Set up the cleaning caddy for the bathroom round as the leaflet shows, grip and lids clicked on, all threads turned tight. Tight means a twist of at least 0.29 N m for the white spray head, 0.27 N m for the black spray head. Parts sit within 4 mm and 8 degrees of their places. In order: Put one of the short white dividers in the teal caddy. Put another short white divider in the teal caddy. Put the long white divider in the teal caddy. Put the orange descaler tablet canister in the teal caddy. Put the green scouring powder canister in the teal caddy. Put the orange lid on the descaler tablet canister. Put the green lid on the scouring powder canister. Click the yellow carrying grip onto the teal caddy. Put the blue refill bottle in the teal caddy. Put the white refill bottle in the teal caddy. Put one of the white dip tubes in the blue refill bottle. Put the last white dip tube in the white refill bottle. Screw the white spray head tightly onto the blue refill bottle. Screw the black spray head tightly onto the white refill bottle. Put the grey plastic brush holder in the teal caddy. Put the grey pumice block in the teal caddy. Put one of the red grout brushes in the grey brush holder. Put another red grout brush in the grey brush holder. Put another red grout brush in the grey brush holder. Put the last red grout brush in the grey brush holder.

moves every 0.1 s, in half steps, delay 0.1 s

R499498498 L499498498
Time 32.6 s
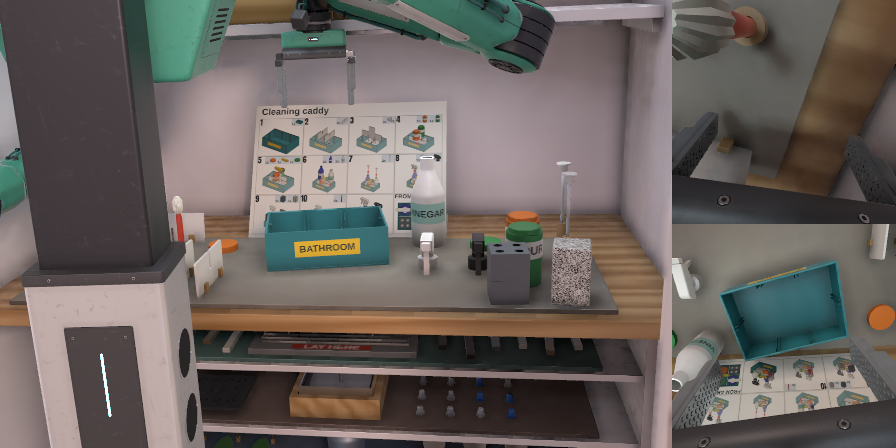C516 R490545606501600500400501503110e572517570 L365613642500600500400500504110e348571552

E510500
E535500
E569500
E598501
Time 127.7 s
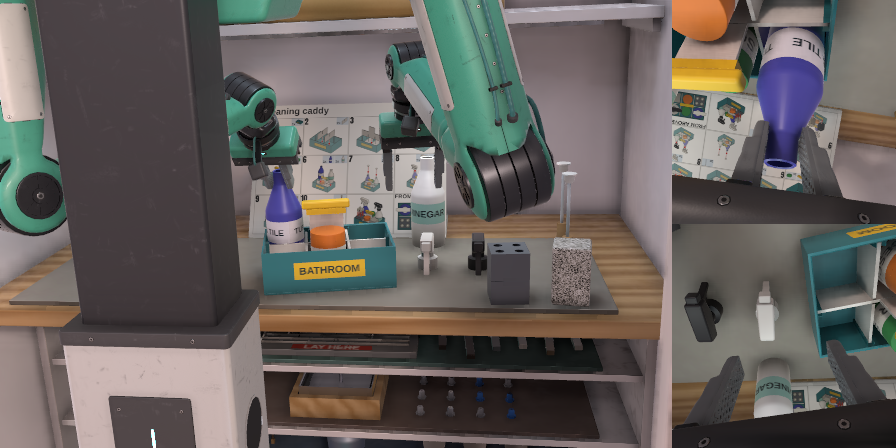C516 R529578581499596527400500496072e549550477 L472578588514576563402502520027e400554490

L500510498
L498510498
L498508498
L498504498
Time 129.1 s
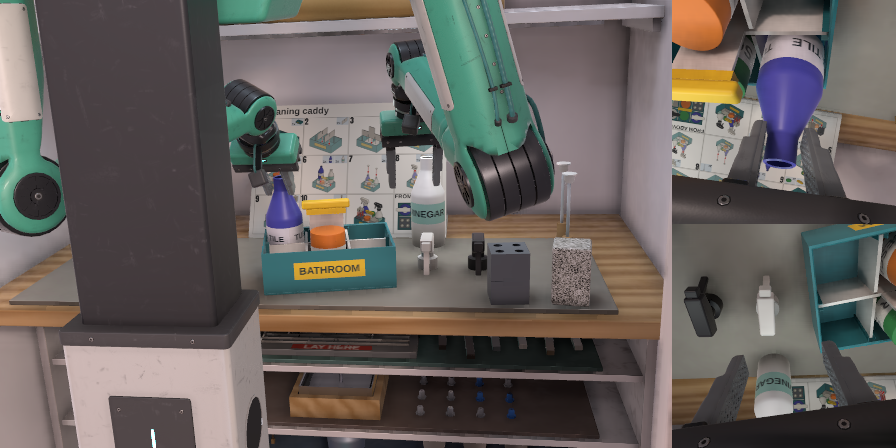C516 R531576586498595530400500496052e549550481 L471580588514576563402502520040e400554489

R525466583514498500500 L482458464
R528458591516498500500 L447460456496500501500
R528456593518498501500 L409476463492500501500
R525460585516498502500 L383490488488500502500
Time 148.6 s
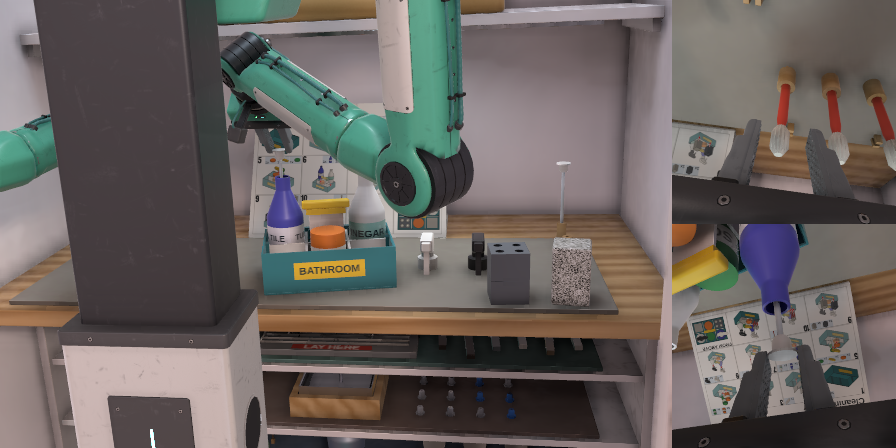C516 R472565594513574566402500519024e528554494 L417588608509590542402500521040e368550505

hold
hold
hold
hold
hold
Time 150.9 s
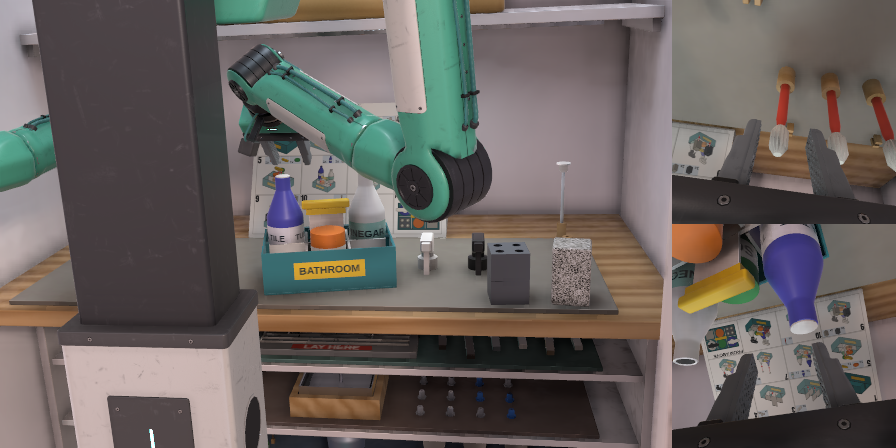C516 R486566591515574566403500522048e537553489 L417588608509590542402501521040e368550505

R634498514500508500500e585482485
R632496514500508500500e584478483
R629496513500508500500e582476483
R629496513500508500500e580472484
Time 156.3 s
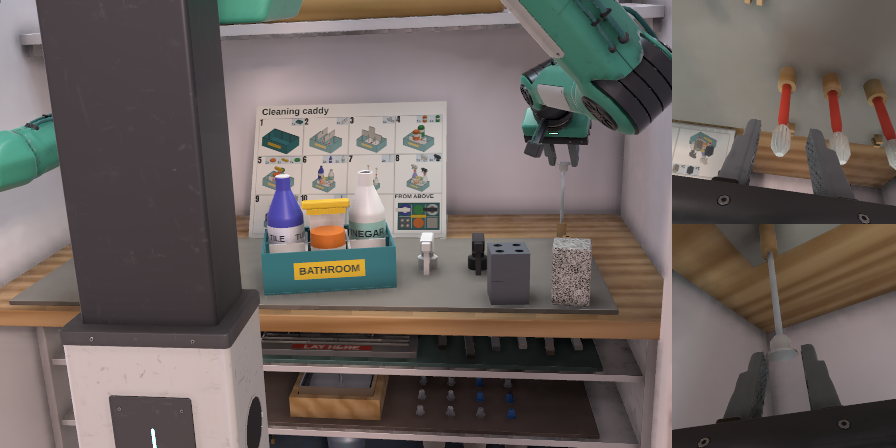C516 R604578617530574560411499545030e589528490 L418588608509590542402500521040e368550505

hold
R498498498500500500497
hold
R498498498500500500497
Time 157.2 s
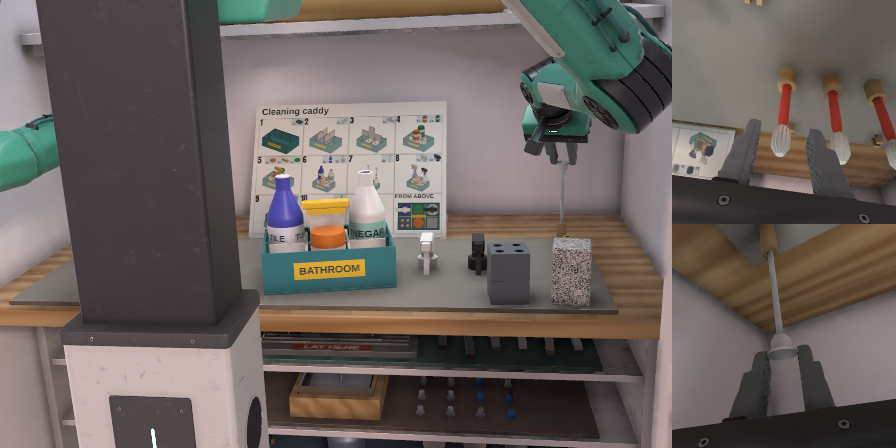C516 R604574617530574560411499545024e591526490 L418588608509590542402500521040e368550505

R495400497e531468503
R481400495e527472504
R460412490e515482506
R431436484e499500504
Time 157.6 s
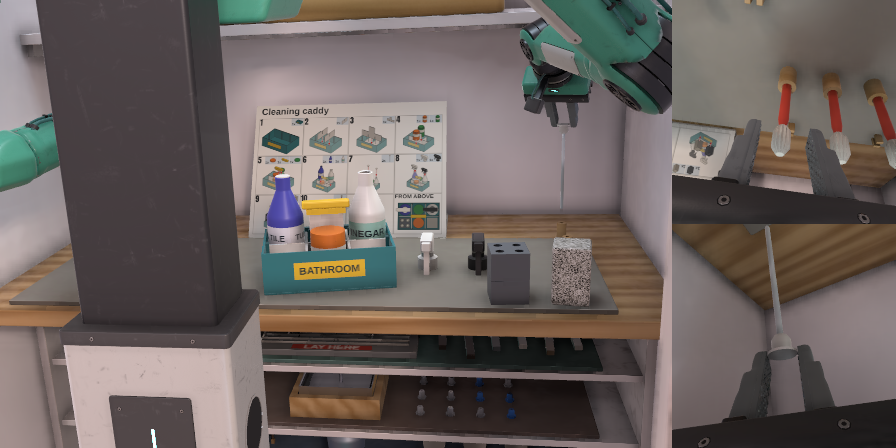C516 R602555617530574560411499545024e596521490 L418588608509590542402500521040e368550505

R408460480e484516504
R395474478e477526508
R395474478
R395472478
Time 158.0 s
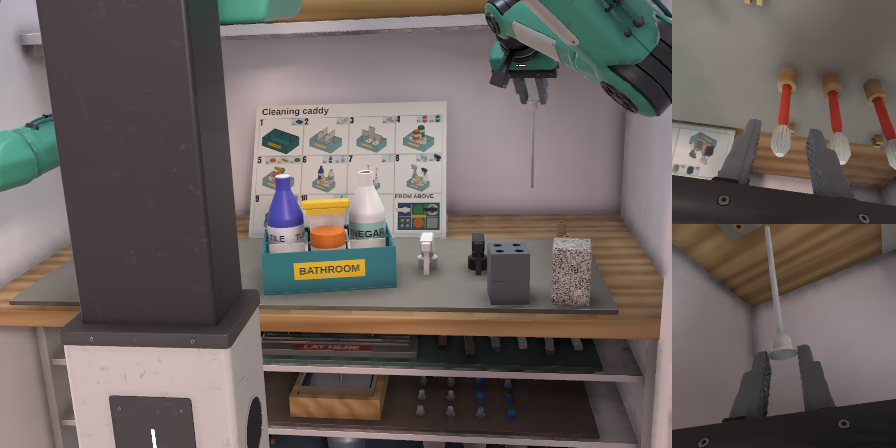C516 R583547612530574560411499545024e592525491 L417588608509590542402500521040e368550505

R395472476
R395474476
R395474476
R395474476
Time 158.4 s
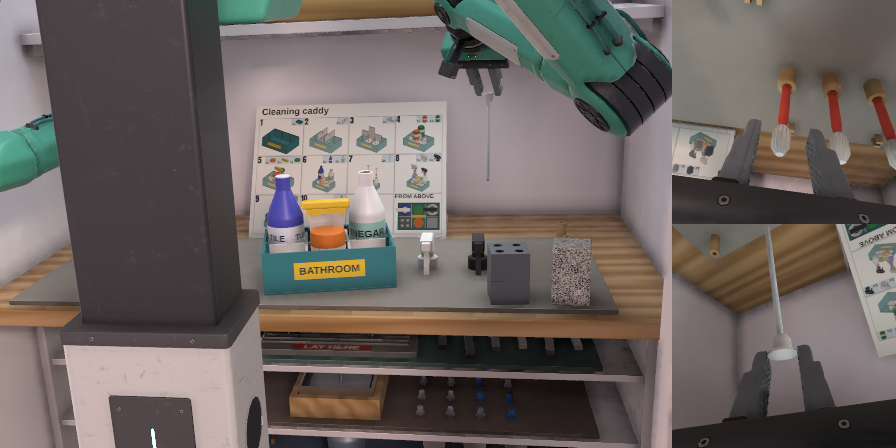C516 R562542607530574560410500545024e584532495 L417588608509590542402500521040e368550505

R397472477
R397474477e450526542
R395474476e444526547
R397474475502500500500e439524548
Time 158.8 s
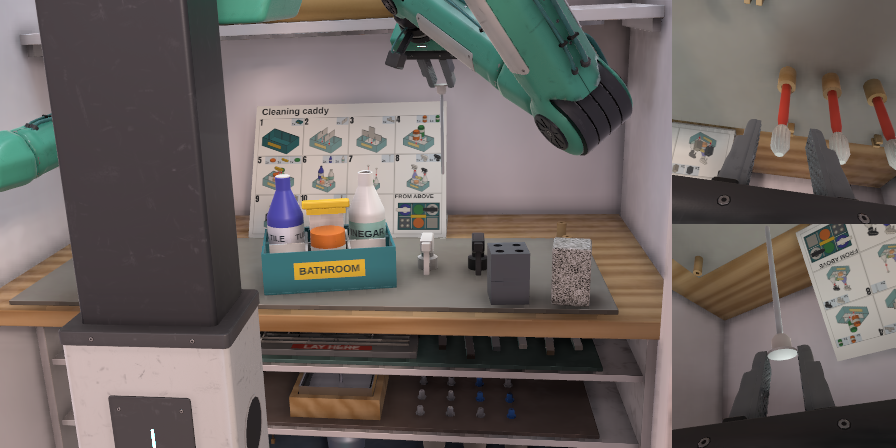C516 R540536603530574560410500544024e573537504 L417588608509590542402500521040e368550505

R397474477e433524549
R401476477500500500500e431520549
R410478479e434516544
R427488483e444512533
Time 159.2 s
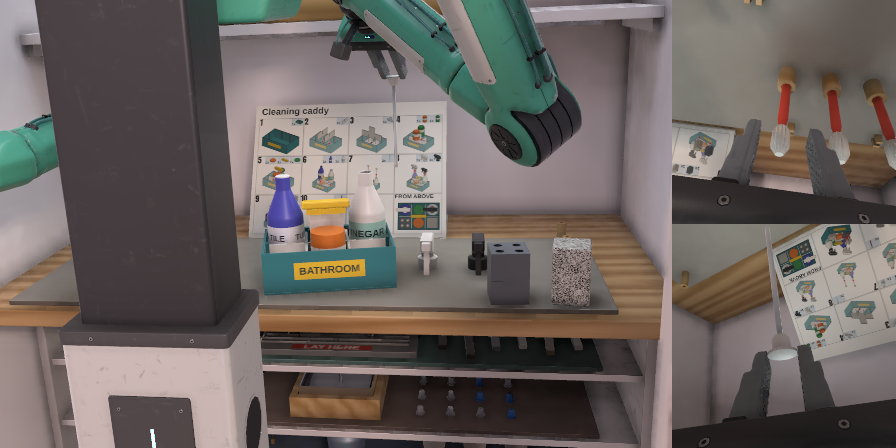C516 R519531598530574561410500544024e560542513 L417588608509590542402500521040e368550505

R447494486e459508522
R472500490
hold
hold
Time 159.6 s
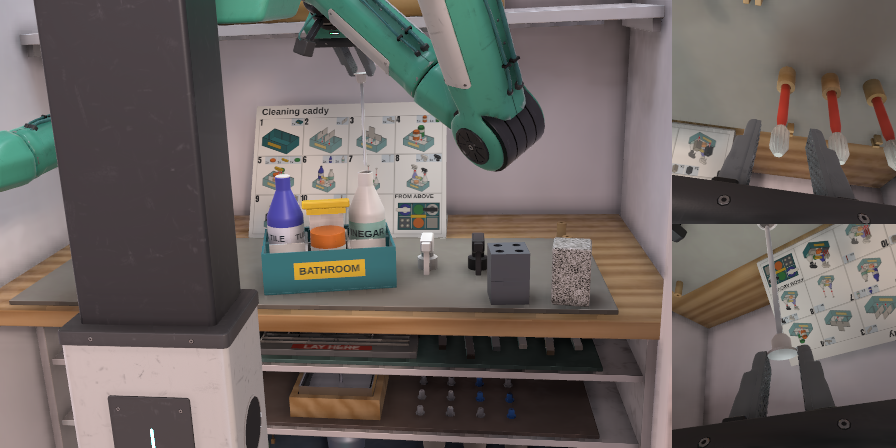C516 R509530596530574561410500544024e554543515 L417588608509590542402500521040e368550505

hold
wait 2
R502498498
R504500497
hold
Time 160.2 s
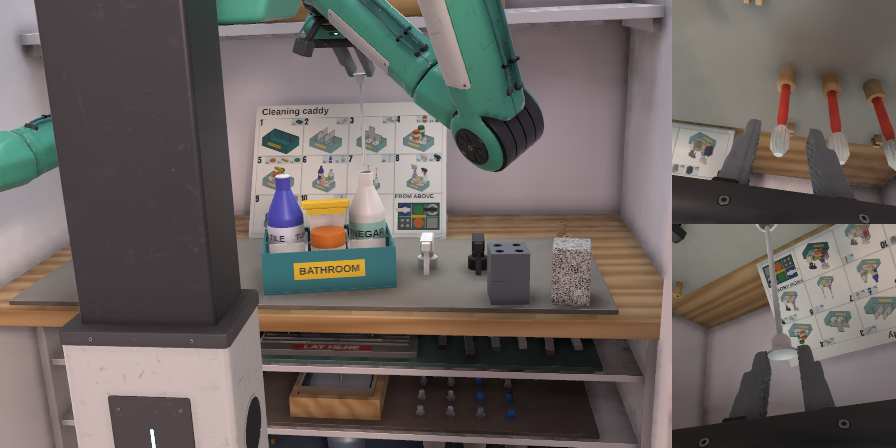C516 R510530596530574561410500544024e554543515 L417588608509590542402500521040e368550505

hold
hold
R500506498
R500516498
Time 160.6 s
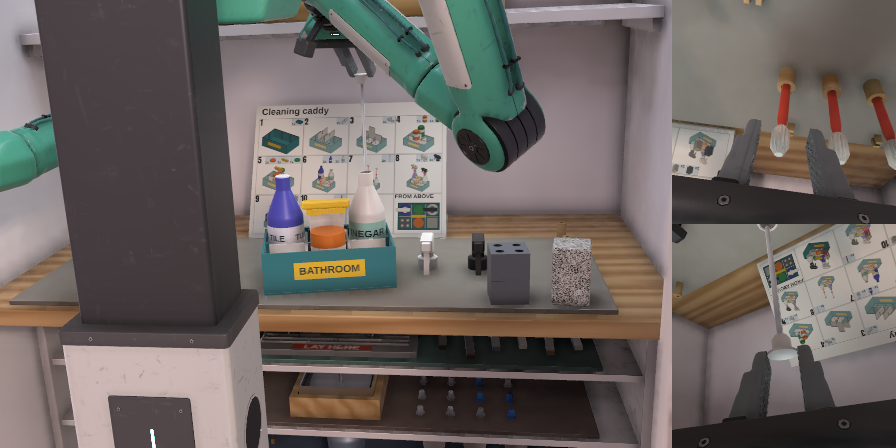C516 R510531596530574561410500544024e554543515 L417588608509590542402500521040e368550505

R500532498
R500546498
R502558498
R502566498
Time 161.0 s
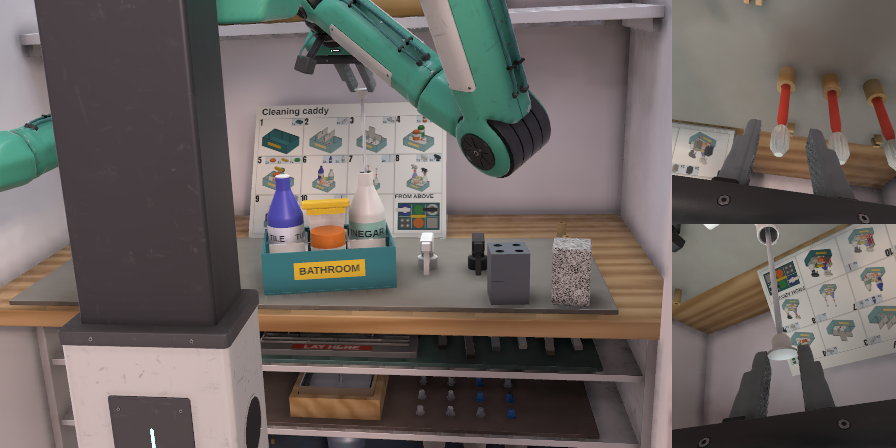C516 R510542596530574560410500544024e556545509 L417588608509590542402500521040e368550505

R500570498e513504466
R498572498e511502468
R499572496e510502470
R499570496
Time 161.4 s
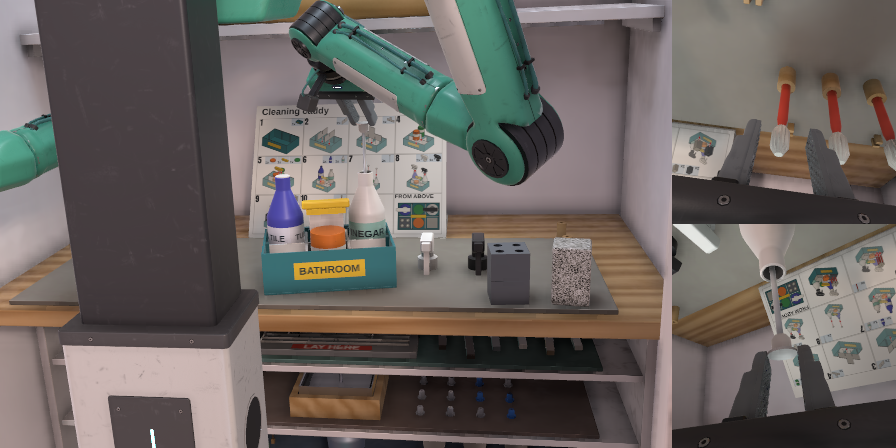C516 R510555596530574560410500544024e558546502 L417588608509590542402500521040e368550505

R499568496
R500566498
R500554498
R500538498
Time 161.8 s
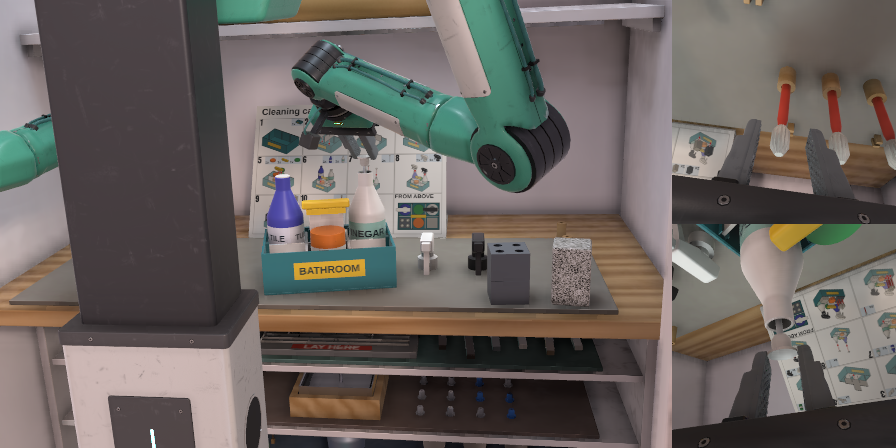C516 R510570596530574560410500544024e558547497 L417588608509590542402500521040e368550505

R500522498
hold
hold
hold
R502498498500500500539
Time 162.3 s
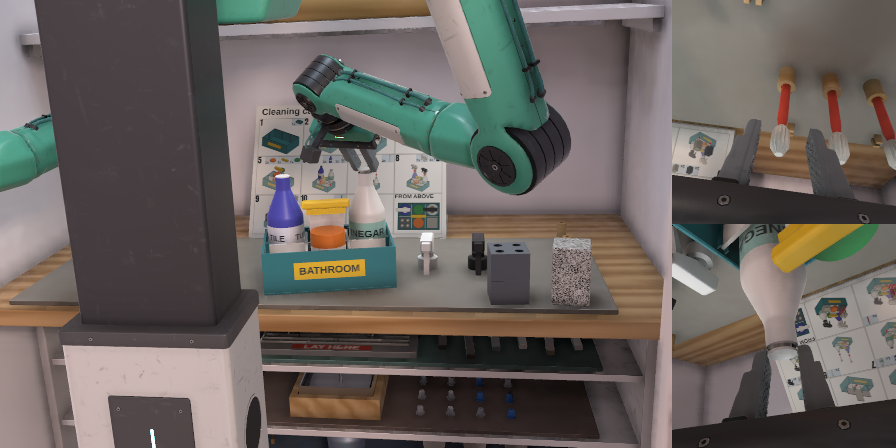C516 R510572596530574560410500544024e558547496 L417588608509590542402500521040e368550505

hold
R500498498
hold
hold
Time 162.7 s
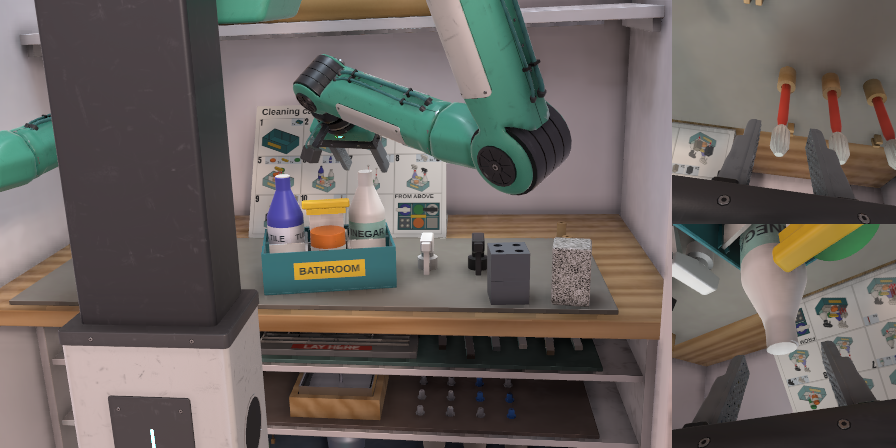C516 R510572596530574560410500544063e558547496 L417588608509590542402500521040e368550505

hold
R494488489e503498504
R486470476498500500500
R472468474487500506500
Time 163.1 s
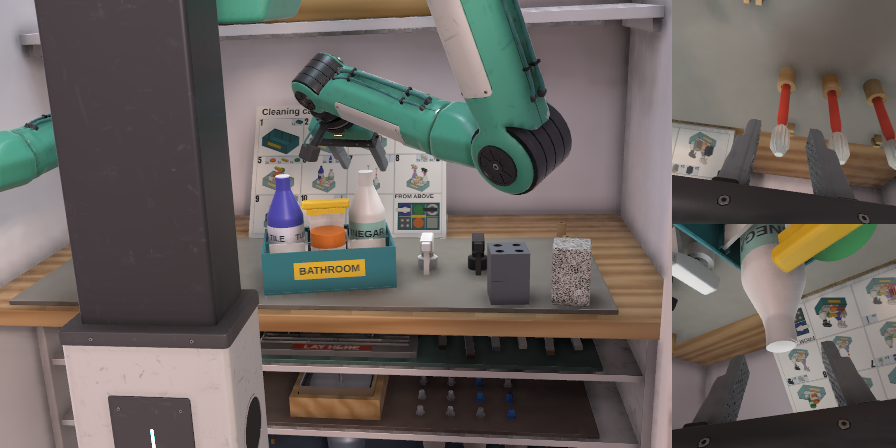C516 R509569594530574560410500544063e558547496 L417588608509590542402500521040e368550505

R454484489472498512500
R442496503458496518500
R439502511453494521500
R447510508451494524500e441500566
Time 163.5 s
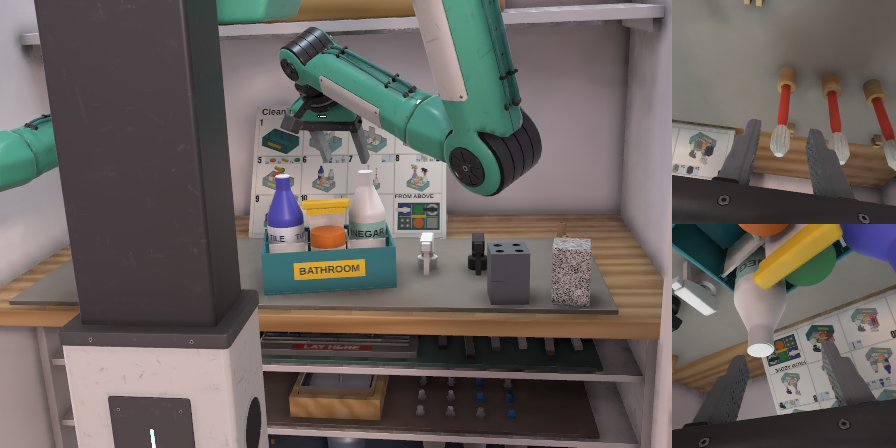C516 R496568594517592535409501541063e546549505 L417588609509590542402500521040e368550505

R458520500451494524500
R473534494455494521500
R484546490461494520500
R495552491472496514500
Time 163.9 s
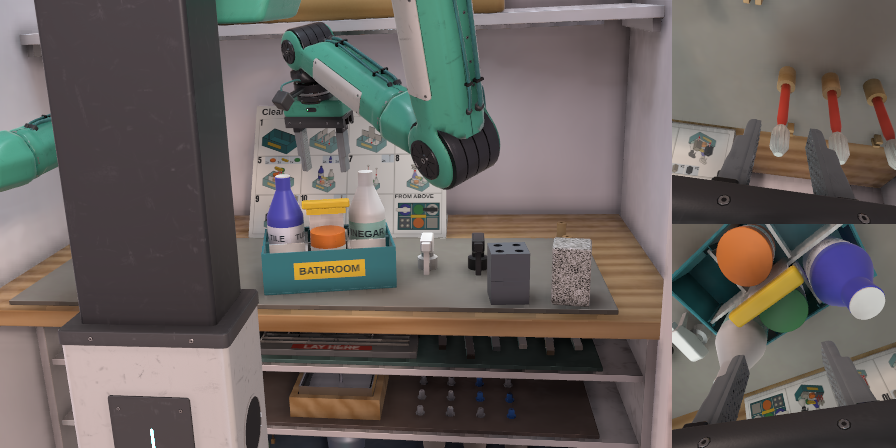C516 R491574594504600508407500537063e538548513 L417588608509590542402500521040e368550505

R499550494485498508500
R501538496
R501518496498500500500
hold
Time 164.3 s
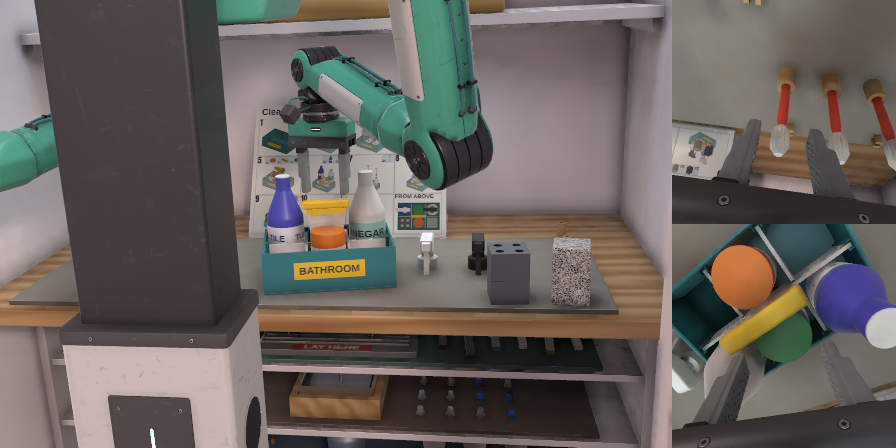C516 R491582593500600501407500536063e537549512 L417588608509590542402500521040e368550505

hold
hold
R502500498500496500500
R500504498500490500500
R500506498502490500500
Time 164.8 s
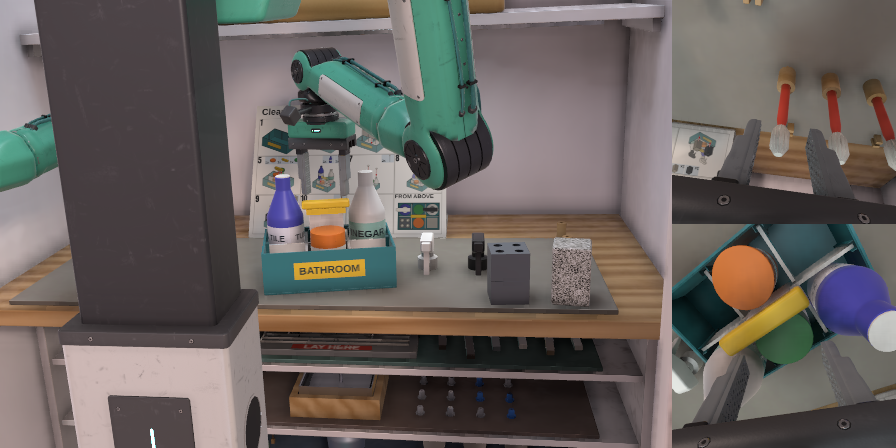C516 R491583593500600500406500533063e537549513 L417588608509590542402500521040e368550505

R502508498
R502510498500498502500
R500510498
R500510498500500500500
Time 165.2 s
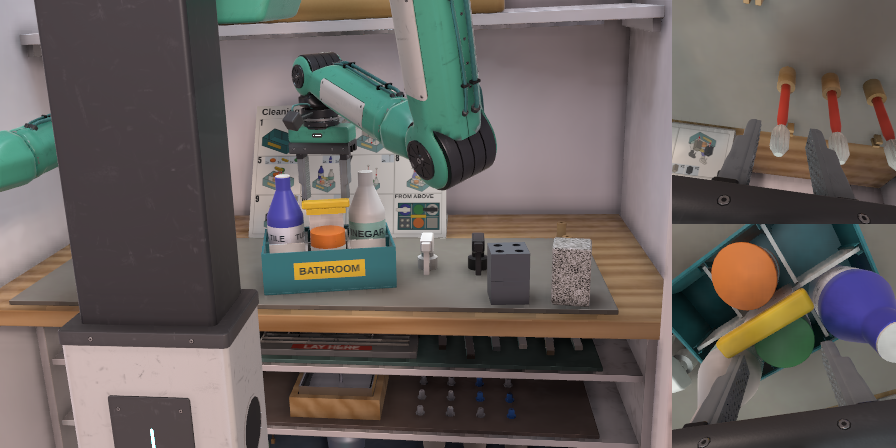C516 R491585593500600501405499531063e538549512 L417588608509590542402500521040e368550505

R500510498
R500510498
R500510498
R502510498
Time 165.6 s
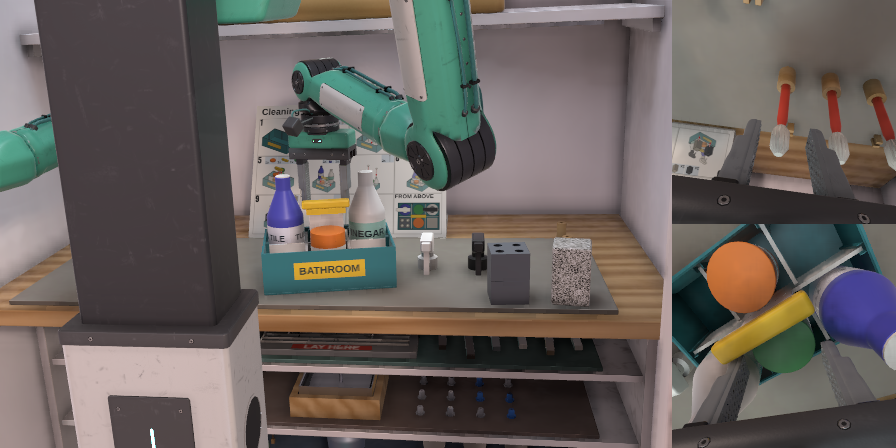C516 R491588593500600501405500531063e538549512 L417588608509590542402500521040e368550505

R502510498
R502510498
R500510498
R500510498
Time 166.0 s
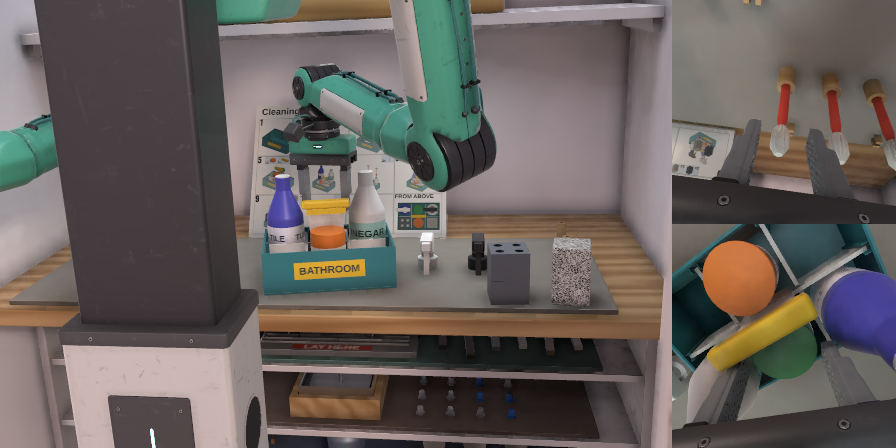C516 R491590593500600501405500531063e538549511 L417588608509590542402500521040e368550505

R500510498
R500498498
hold
hold
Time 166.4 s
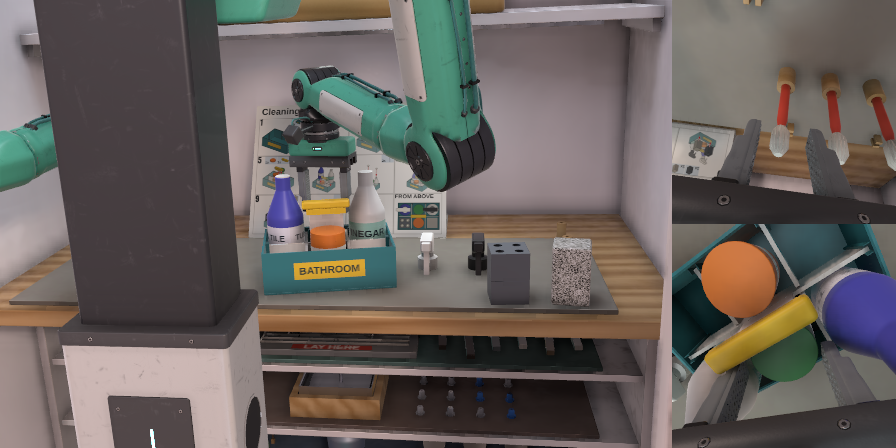C516 R491590593500600501405500531063e537549512 L417588608509590542402500521040e368550505

hold
hold
hold
R502498498498502502500
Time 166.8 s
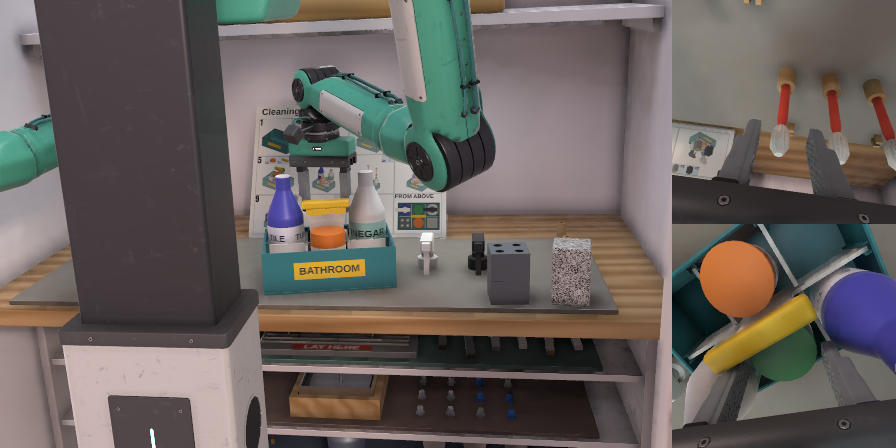C516 R491590593500600501405500531063e538549511 L417588608509590542402500521040e368550505

R502498498491510505500
R502496498483518511500
R502498498487514508500
R500502498
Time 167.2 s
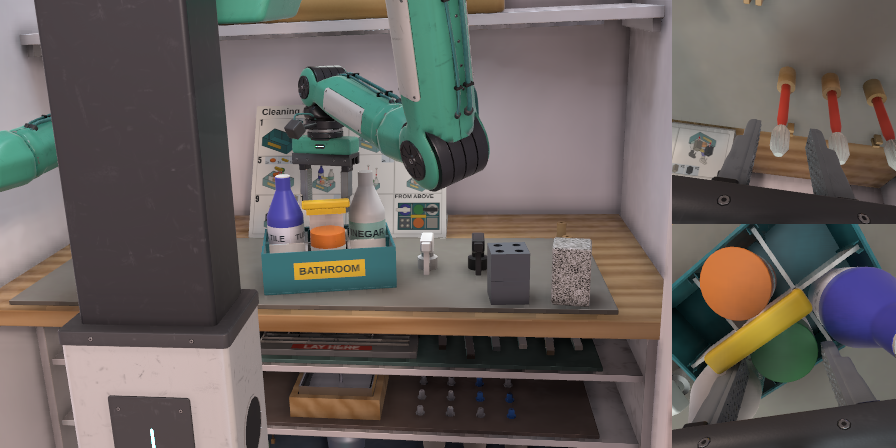C516 R491590593495600493408498539063e535549513 L417588608509590542402500521040e368550505

R500506498
R500510498500500500500
R500498498
hold
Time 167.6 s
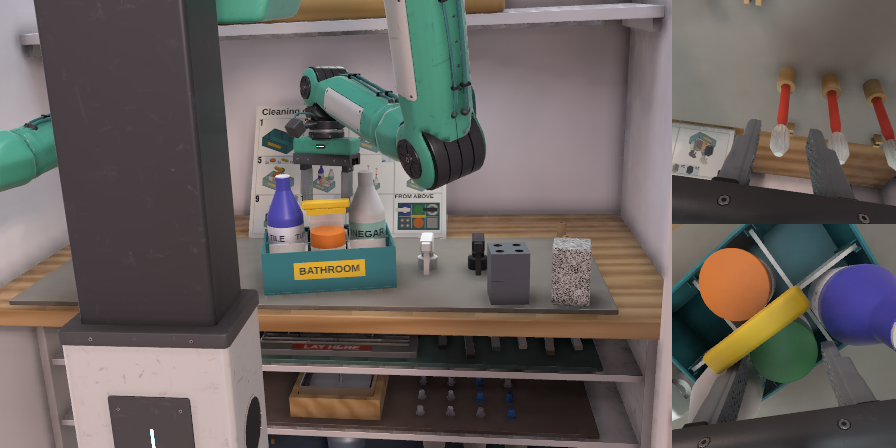C516 R491590593495600492408499539063e535549513 L417588608509590542402500521040e368550505

R500498498
hold
hold
hold
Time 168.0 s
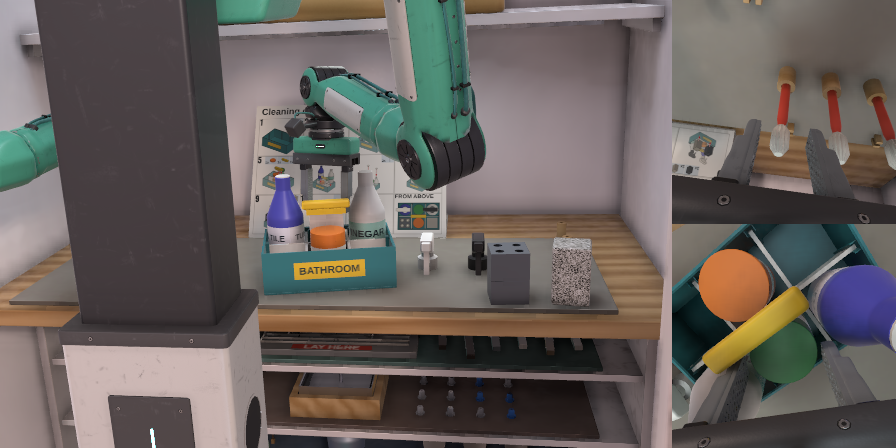C516 R491590593495600492408498539063e535549513 L417588608509590542402500521040e368550505

hold
hold
R500498498500500500497
hold
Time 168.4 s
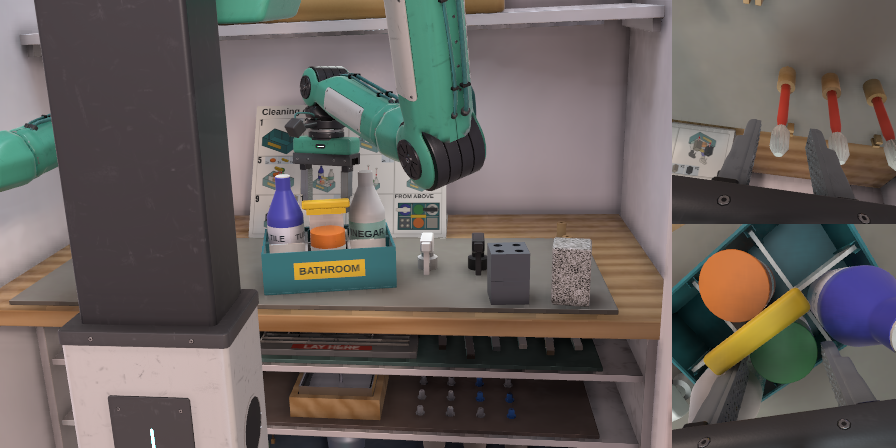C516 R491590593495600492408498539060e535549513 L417588608509590542402500521040e368550505

R499496496500498500497
hold
R502498498500500500500
hold
hold
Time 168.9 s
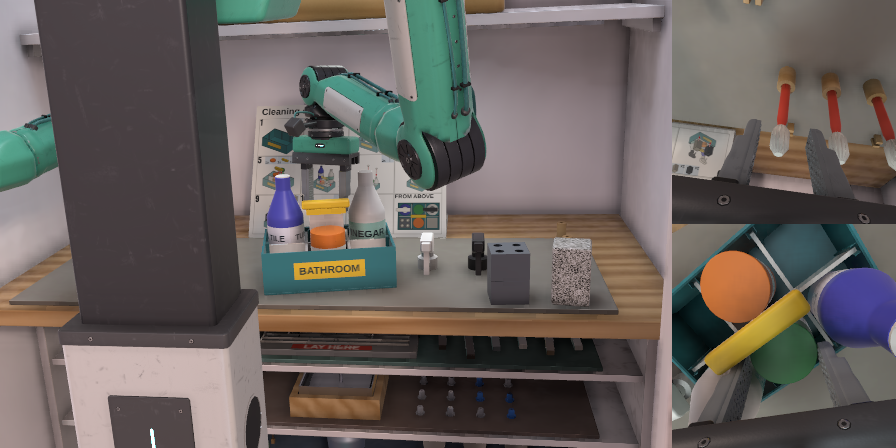C516 R491590593495600492408498539057e535549513 L417588608509590542402500521040e368550505

hold
R500498498500500500504
hold
R500500498
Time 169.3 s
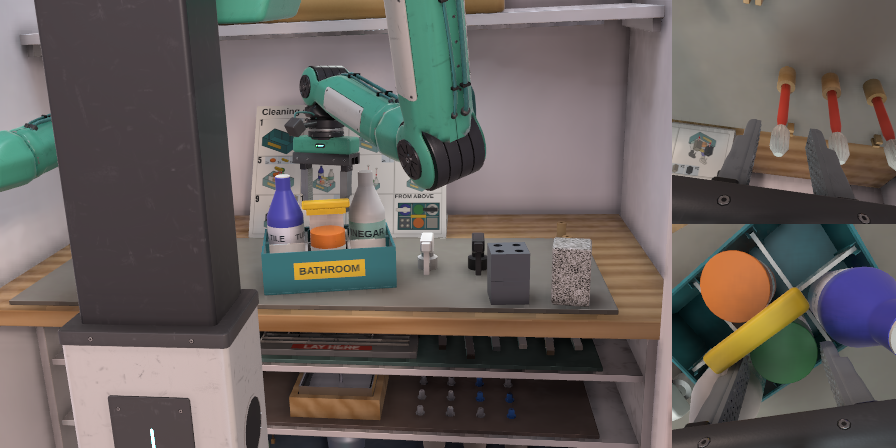C516 R491590593495600492408498539061e535549513 L417588608509590542402500521040e368550505

R500504498
R500506498
R500510498
R500514498
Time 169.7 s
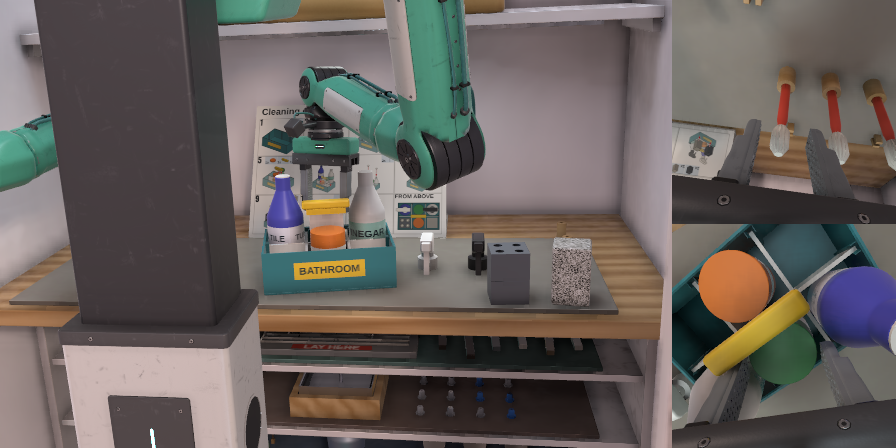C516 R491590593495600492408499539062e534549513 L417588608509590542402500521040e368550505

R500498498
hold
hold
R501500496
